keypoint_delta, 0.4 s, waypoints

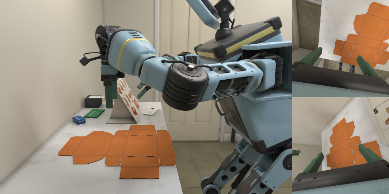R -36 244 1163, -62 60 -51, -5 62 78, 110. L -115 178 718, 0 100 0, -1 0 100, 110. Base. Camera 1223, 0 23 97, 100 1 0

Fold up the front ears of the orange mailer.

R517529457549605530599539566 L500500500
